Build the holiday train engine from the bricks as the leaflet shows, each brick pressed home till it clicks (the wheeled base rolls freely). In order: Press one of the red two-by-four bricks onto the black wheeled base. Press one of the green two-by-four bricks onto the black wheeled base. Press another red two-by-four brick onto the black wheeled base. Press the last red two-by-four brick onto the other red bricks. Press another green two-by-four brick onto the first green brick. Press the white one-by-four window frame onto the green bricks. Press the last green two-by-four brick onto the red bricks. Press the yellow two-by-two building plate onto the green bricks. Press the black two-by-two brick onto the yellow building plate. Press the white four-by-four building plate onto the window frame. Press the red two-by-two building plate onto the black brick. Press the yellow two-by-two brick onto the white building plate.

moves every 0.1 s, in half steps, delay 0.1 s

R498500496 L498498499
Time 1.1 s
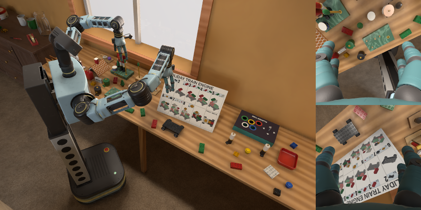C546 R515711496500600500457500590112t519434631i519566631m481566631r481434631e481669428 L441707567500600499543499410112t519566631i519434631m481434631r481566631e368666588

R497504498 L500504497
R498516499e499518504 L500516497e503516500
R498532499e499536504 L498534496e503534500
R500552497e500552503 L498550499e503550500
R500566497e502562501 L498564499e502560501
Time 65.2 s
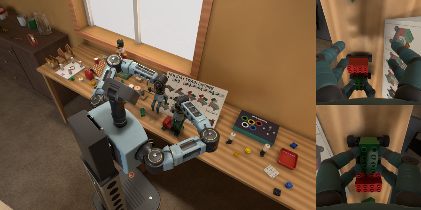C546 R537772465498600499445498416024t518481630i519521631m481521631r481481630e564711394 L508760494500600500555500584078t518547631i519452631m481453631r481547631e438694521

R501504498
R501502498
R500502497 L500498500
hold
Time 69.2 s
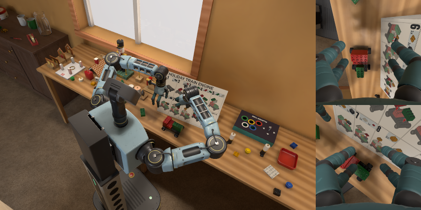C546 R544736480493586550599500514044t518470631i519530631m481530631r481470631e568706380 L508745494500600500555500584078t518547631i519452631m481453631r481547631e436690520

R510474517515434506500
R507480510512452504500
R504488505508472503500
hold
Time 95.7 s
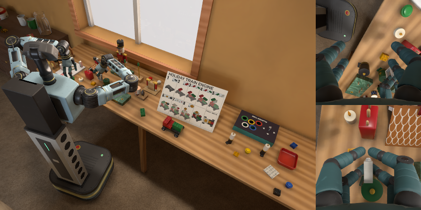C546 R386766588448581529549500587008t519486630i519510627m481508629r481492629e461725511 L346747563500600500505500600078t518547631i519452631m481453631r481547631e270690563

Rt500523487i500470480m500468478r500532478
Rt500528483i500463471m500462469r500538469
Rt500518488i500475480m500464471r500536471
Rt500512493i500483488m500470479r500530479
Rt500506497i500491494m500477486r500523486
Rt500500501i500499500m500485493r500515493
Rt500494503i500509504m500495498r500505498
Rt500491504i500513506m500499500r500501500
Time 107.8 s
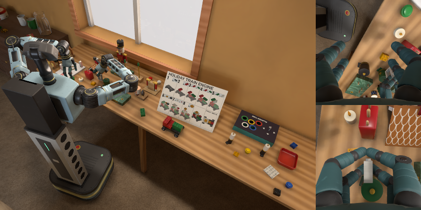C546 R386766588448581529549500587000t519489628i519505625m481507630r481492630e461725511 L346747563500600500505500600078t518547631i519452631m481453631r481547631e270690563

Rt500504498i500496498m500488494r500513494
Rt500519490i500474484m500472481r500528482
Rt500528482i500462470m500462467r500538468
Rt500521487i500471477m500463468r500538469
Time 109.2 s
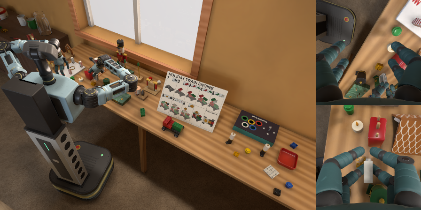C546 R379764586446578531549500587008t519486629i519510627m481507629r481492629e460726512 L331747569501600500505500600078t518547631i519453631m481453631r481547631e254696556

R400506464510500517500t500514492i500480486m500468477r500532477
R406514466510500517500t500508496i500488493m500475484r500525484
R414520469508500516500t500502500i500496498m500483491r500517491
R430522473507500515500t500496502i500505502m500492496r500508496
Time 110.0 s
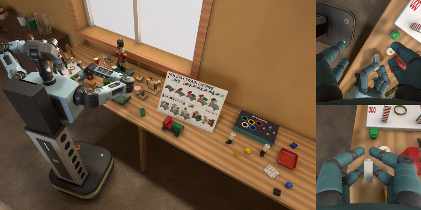C546 R351768577434565537549500587010t519485630i519511627m481508630r481492630e454733517 L327747570500600500505500600078t518547631i519452631m481453631r481547631e253697555

R495504496t500528483i500463472m500463469r500538469
Rt500523485i500469475m500462468r500538468
Rt500515492i500480486m500468476r500532476
Rt500509496i500488493m500475484r500525484
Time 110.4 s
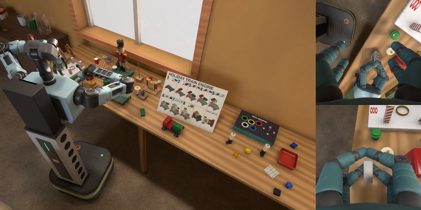C546 R350769576433564537549500587000t519493626i519502623m481507629r481492629e453734517 L327747570500600500505500600078t518547631i519452631m481453631r481547631e253697555

Rt500503499i500496498m500483490r500517490
Rt500497502i500505503m500492496r500508496
Rt500491504i500512505m500500499r500501500
Rt500492503m500499500r500501500
Rt500502499i500498499m500490495r500510495
Rt500517491i500478487m500475485r500524485
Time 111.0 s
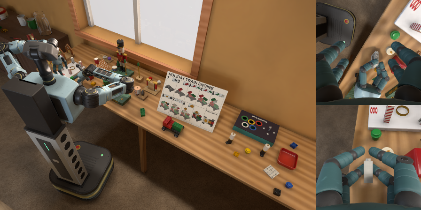C546 R350769576433564537549500587009t519485630i519510628m481508629r481492630e453734517 L327747570500600500505500600078t518547631i519452631m481453631r481547631e253697555

Rt500527484i500465474m500464471r500536471
Ri500470476m500463469r500537469
Rt500515492i500479485m500467476r500533476
Rt500509495i500487492m500474483r500526483
Rt500503499i500495497m500482490r500518490
Rt500497502i500504502m500491496r500509496
Rt500491504i500512505m500499500r500500499
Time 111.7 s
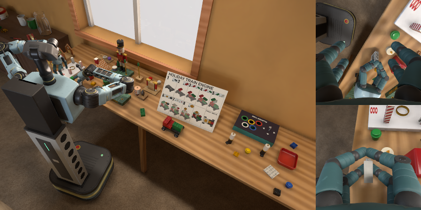C546 R350769576433564537549500587000t519492627i519502624m481507629r481492629e453734517 L327747570500600500505500600078t518547631i519452631m481453631r481547631e253697555

Rr500500499
Rt500501500i500500501m500491496r500508496
Rt500516492i500480488m500476485r500524486
Rt500527484i500465474m500465472r500536473
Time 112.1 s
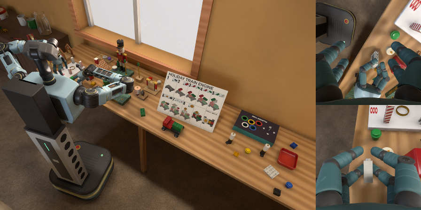C546 R350769576433564537549500587011t519485630i519512628m481507630r481492629e453734517 L327747570500600500505500600078t518547631i519453631m481453631r481547631e253697555

Rt500523485i500468475m500463469r500538470
Rt500516491i500477484m500467474r500534475
Rt500510495i500485491m500473482r500527483
Rt500504499i500494497m500481489r500519490
Rt500498501i500502501m500490495r500511495
Rt500491504i500511505m500499500r500501500
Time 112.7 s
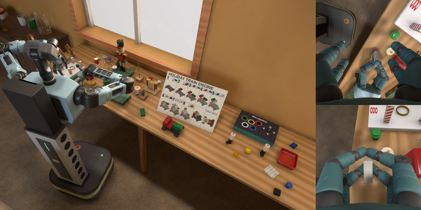C546 R350769576433564537549500587000t519492627i519503624m481507630r481492629e453734517 L327747570500600500505500600078t518547631i519453631m481453631r481547631e253697555

R500506497i500511505m500500499
R500514497t500497502i500505503m500497499r500504499
R500518497t500511494i500486492m500482490r500518490
R501516498t500523487i500470480m500470479r500530479
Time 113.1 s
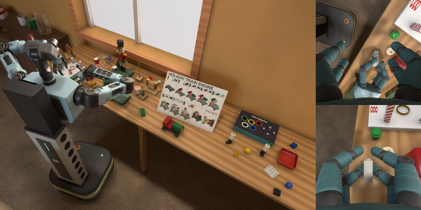C546 R350771576433564537549500587010t519485630i519511629m481508630r481492630e453735517 L327747570500600500505500600078t518547631i519453631m481453631r481547631e253697555

R505510496t500523486i500469477m500466474r500534474
R509504494t500515492i500479485m500468477r500532477
R514500491t500509495i500487492m500475484r500525484
R519498487t500502499i500495498m500483491r500517491
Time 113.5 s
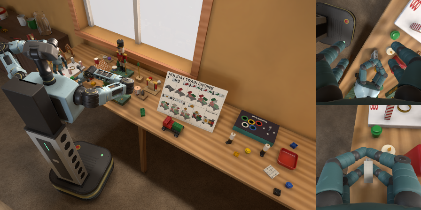C546 R351772576433564537549500587000t519493626i519502624m481507629r481492629e453736516 L327747570500600500505500600078t518547631i519452631m481453631r481547631e253697555

R525498483t500496502i500504502m500492496r500508496
R527500483t500492504i500512505m500499500r500500499
R530502483r500500499e525492476
R531506481t500503499i500497499m500488495r500512495e526490475
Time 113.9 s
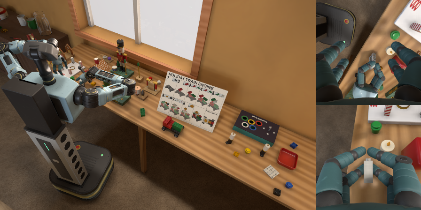C546 R354772574433564538549500587005t519487629i519508627m481507630r481492629e456735514 L327747570500600500505500600078t518547631i519453631m481453631r481547631e253697555

R531510481t500517491i500477486m500474483r500526484
R530514480t499527483i500464473m500464470r500537471
R527520483t500519488i500473479m500466472r500534473
R526524485t500513492i500480486m500472479r500529479
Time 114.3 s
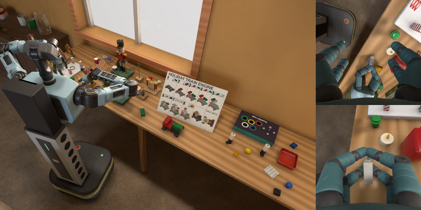C546 R359773571433564538549500587000t519493626i519503624m481505629r481494628e460734509 L327747569500600500505500600078t518547631i519452631m481453631r481547631e253697555

R522530487t500507496i500489493m500479486r500521487
R518530489t500501500i500497499m500488493r500512494
R513522492t500495502i500506503m500497498r500503498
R510516493t500491504i500512505m500503501r500497501
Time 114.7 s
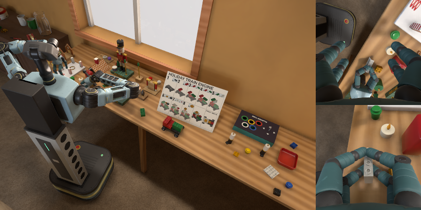C546 R363778569433564537549500587000t519491627i519503624m481506629r481494628e462735506 L327747570500600500505500600078t518547631i519453631m481453631r481547631e253697555

R506510492
R505510494t500504499i500495498m500489495r500511495
Rt500520489i500474484m500472481r500527482
Rt500529481i500463470m500463468r500537469
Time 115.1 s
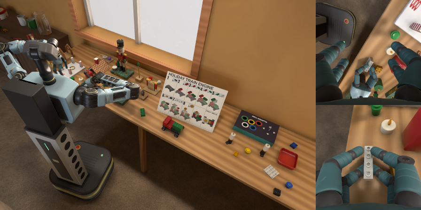C546 R364779568433564538549500587005t519487629i519509627m481507629r481493629e463736504 L327747570500600500505500600078t518547631i519452631m481453631r481547631e253697555

Rt500520487i500472478m500465471r500534472
Rt500513493i500481487m500473480r500527481
Rt500507497i500490494m500480488r500519488
Rt500501500i500498499m500489494r500511494
Rt500495502i500507503m500498499r500502499
Rt500491503i500512505m500504501r500496501
Rt500492503m500503501
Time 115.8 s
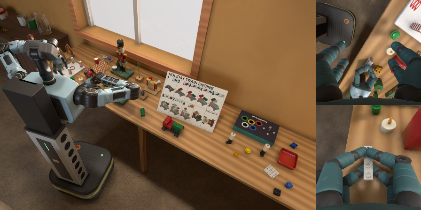C546 R364780568433564537549500587000t519491627i519504624m481506628r481493628e463736504 L327747570500600500505500600078t518547631i519452631m481453631r481547631e253697555

Rt500506498i500493497m500487494r500512494
Rt499521489i500472482m500471480r500529481
Rt499528482i500463471m500463469r500537470
Rt500520486i500472477m500465470r500535471
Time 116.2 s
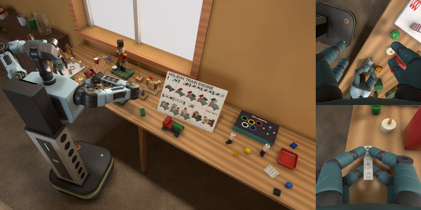C546 R364780568433564537549500587000t519492627i519504625m481506628r481493628e463736504 L327747570500600500505500600078t518547631i519452631m481453631r481547631e253697555

Rt500514492i500480486m500472479r500528479
Rt500508496i500488493m500479486r500521487
Rt500501500i500497498m500487493r500512493
Rt500495502i500505502m500496498r500504498
Rt500491504i500513506m500504502r500496502
Ri500512505m500504501
Rt500502500i500499500m500493497r500506497
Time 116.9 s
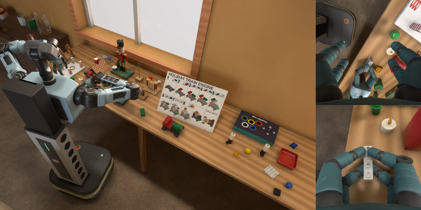C546 R364780568433564537549500587007t518486629i519509627m481508629r481492629e463736504 L327747570500600500505500600078t518547631i519452631m481453631r481547631e253697555

Rt500518491i500477486m500475484r500525484
Rt500528483i500463472m500464471r500536471
Rt500519488i500473480m500471477r500530477
Rt500502499i500495497m500490493r500511493
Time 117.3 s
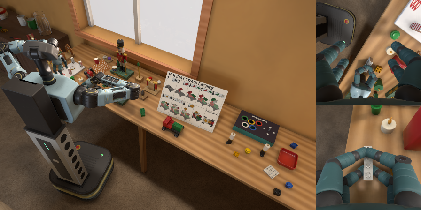C546 R364780568433564537549500587000t518493626i519502623m481505627r481494627e463736504 L327747570500600500505500600078t518547631i519452631m481453631r481547631e253697555

Rt500485504i500518506m500513502r500488502
Rt500480505i500525507m500520503r500481503
Rm500522504r500478504
Rt500492502i500514504m500513503r500487503
Ri500505501m500505501r500495501
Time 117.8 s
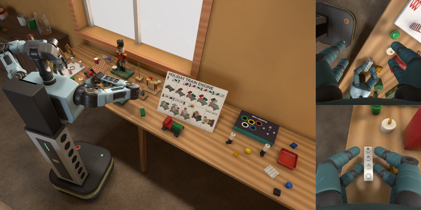C546 R364780568433564537549500587029t518476631i519521629m481521630r481480630e463736504 L327747570500600500505500600078t518547631i519452631m481453631r481547631e253697555

Rt500501500i500501501m500499500r500501500
Ri500499500
Rt500502500
hold
Ri500499500m500499500r500501500
R501486498i500499500
R501468498
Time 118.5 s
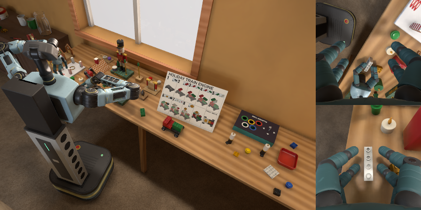C546 R364780568433564537549500587033t518476631i519525631m481524631r481476631e463736504 L327747570500600500505500600078t518547631i519452631m481453631r481547631e253697555

R500454497498506496500t500501499i500498500m500499500r500501500
R498452496496516492500
R497460498491530486500t500501500
R495472496486542482500
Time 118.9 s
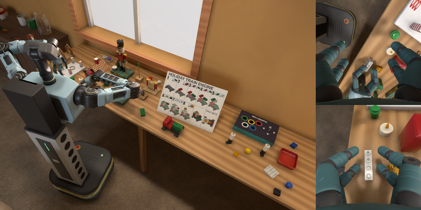C546 R364774568436566539552500586031t518477631i519524631m481523631r481477631e464733505 L327747570500600500505500600078t518547631i519453631m481453631r481547631e253697555

R497478498484550481500
R497484498483554480500
R497486498480554480500
R497488498479554482500
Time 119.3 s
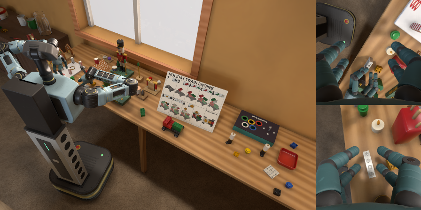C546 R364771568453575546571501571030t518477631i519523631m481523631r481477631e459731511 L327747570500600500505500600078t518547631i519452631m481453631r481547631e253697555

R497490498476554482500
R495490496476552485500
R495490496475552487500
R495490496474552488500
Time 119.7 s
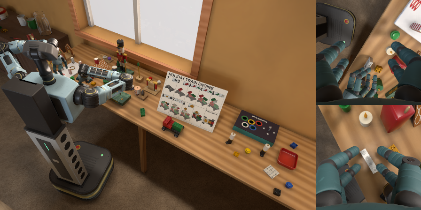C546 R364769568475585546588501547030t518477631i519523631m481523631r481477631e451729520 L327747570500600500505500600078t518547631i519452631m481453631r481547631e253697555

R497490498473554490500
R497490498472554491500
R497490498472552494500
R497490498470552497500
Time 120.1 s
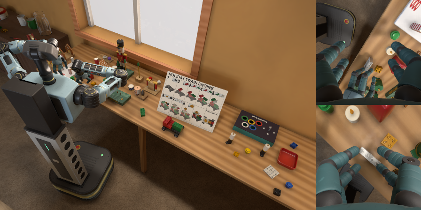C546 R364768568493592538598500519030t518477631i519523631m481523631r481477631e441727527 L327747570500600500505500600078t518547631i519452631m481453631r481547631e253697555

R498490499470552500500
R498490499472552501500
R498492499472552504500e473484513
R498490499474552505500e476472512
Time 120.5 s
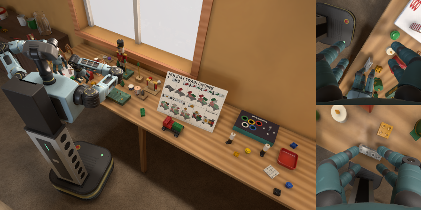C546 R363767568502598522599500490030t518477631i519523631m481523631r481477631e434726531 L327747570500600500505500600078t518547631i519452631m481453631r481547631e253697555

R501490498472554507500
R501490498473554510500
R501492498478542509500
R501496498487526508500
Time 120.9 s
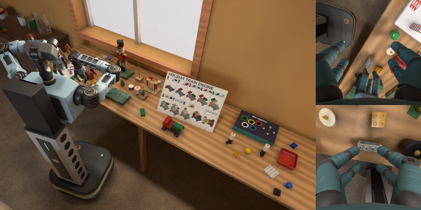C546 R363766567503600506592500461030t518477631i519523631m481523631r481477631e431723532 L327747570500600500505500600078t518547631i519452631m481453631r481547631e253697555

hold
hold
hold
Rt500499500i500501500m500501500r500499500
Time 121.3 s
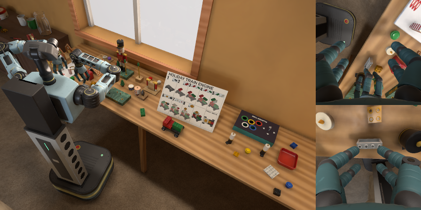C546 R363765567500600500587500450030t518477631i519523631m481523631r481477631e430724533 L327747570500600500505500600078t518547631i519452631m481453631r481547631e253697555

Rt500487500i500513500m500513500r500487500
Rt500475500i500525500m500525500r500475500
hold
Ri500516500
hold
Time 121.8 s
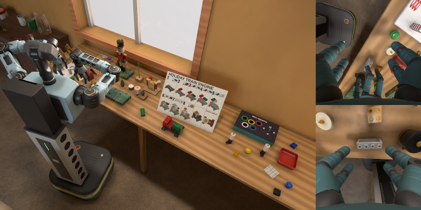C546 R363765567500600500587500451060t518461632i519537631m481537632r481463632e430724533 L327747570500600500505500600078t518547631i519452631m481453631r481547631e253697555

hold
R500516490
R497542478501498498500
R495562474
